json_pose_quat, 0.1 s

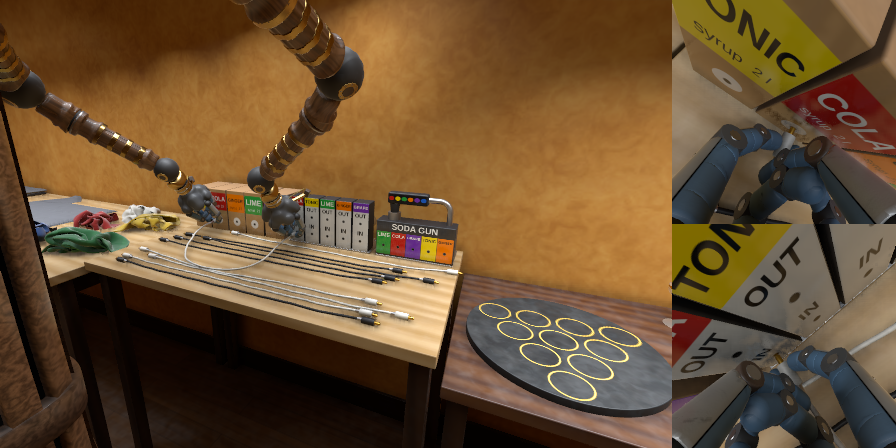R 786 14 44, 63 0 -78, -78 0 -63, 0, tips 0 22 143, 15 3 178, 0 -24 106, -14 3 178. L 782 384 51, 62 -8 -78, 77 -9 63, 0, tips 0 -21 146, 12 -4 176, 0 23 108, -17 -1 178. Base. Camera -224 -607 429, 87 39 -29, 41 -91 1
{"right": {"position": [0.786, 0.014, 0.044], "rotation": [0.236, -0.667, 0.666, -0.236], "gripper": 0.000, "thumb": [0.000, 0.022, 0.143], "index": [0.015, 0.003, 0.178], "middle": [0.000, -0.024, 0.106], "ring": [-0.014, 0.003, 0.178]}, "left": {"position": [0.782, 0.384, 0.051], "rotation": [0.251, 0.705, 0.626, 0.219], "gripper": 0.000, "thumb": [0.000, -0.021, 0.146], "index": [0.012, -0.004, 0.176], "middle": [0.000, 0.023, 0.108], "ring": [-0.017, -0.001, 0.178]}, "base": [0.000, 0.000, 0.000]}

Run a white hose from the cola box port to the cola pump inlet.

{"right": {"position": [0.782, 0.014, 0.043], "rotation": [0.237, -0.667, 0.665, -0.238], "thumb": [0.000, 0.032, 0.127], "index": [-0.003, 0.000, 0.168], "middle": [0.000, -0.025, 0.113], "ring": [0.004, 0.001, 0.168]}, "left": {"position": [0.783, 0.383, 0.051], "thumb": [0.000, -0.032, 0.127], "index": [-0.004, 0.000, 0.165], "middle": [0.000, 0.026, 0.113], "ring": [0.000, 0.001, 0.168]}}
